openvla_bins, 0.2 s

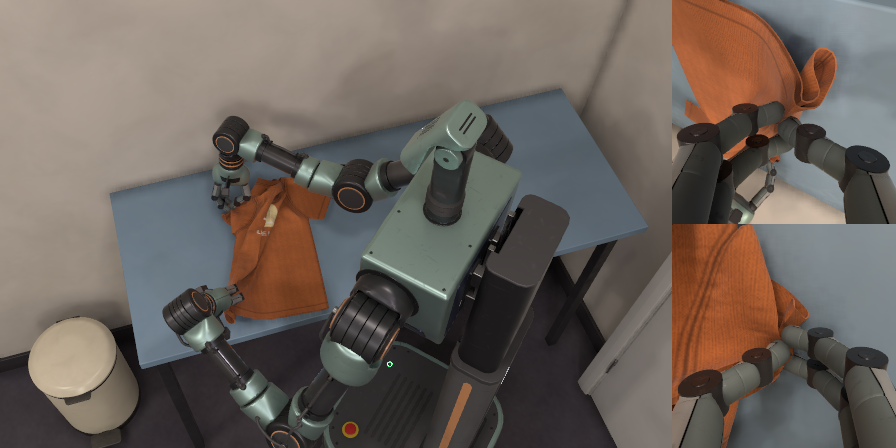R -267 -49 1939, -11 67 74, -99 -11 -5, 0, tips 0 -4 143, 12 7 146, -12 6 146. L -243 168 1717, 21 -1 98, -87 45 20, 0, tips 0 4 143, 12 -8 145, -12 1 143. Base. Camera 1616, 1 -55 -84

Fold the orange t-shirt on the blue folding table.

126 126 123 121 122 130 0 128 122 133 128 133 131 128 134 131 128 128 128 130 130 127 0 128 128 128 128 128 128 128 128 128 128 128 128
